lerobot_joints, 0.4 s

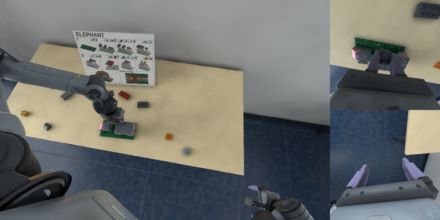R joints -15 5 7 122 20 -109 32, 330 -330 137, 0 0 -100, 84 54 0, 94. L joints 61 78 -107 120 -50 -27 -25, 257 377 85, 0 0 -100, 52 -86 0, 31. Torso joints 515. Base. Camera 205 34 862, 29 22 -93, 60 -80 0
{"right_j1.pos": -14.8, "right_j2.pos": 4.6, "right_j3.pos": 7.2, "right_j4.pos": 122.0, "right_j5.pos": 20.4, "right_j6.pos": -108.9, "right_j7.pos": 32.1, "right_grip.pos": 100, "left_j1.pos": 60.5, "left_j2.pos": 77.6, "left_j3.pos": -107.4, "left_j4.pos": 119.9, "left_j5.pos": -50.2, "left_j6.pos": -26.7, "left_j7.pos": -25.5, "left_grip.pos": 33, "t1.pos": 514.9, "forward.pos": 0.0, "left.pos": 0.0, "turn_left.pos": 0.0}

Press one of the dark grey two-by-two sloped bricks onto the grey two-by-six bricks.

{"right_j1.pos": -14.8, "right_j2.pos": 4.6, "right_j3.pos": 7.2, "right_j4.pos": 122.1, "right_j5.pos": 20.4, "right_j6.pos": -109.0, "right_j7.pos": 32.1, "right_grip.pos": 100, "left_j1.pos": 60.1, "left_j2.pos": 77.5, "left_j3.pos": -107.6, "left_j4.pos": 119.6, "left_j5.pos": -49.7, "left_j6.pos": -27.0, "left_j7.pos": -25.7, "left_grip.pos": 0, "t1.pos": 515.0, "forward.pos": -0.1, "left.pos": -0.1, "turn_left.pos": 0.0}
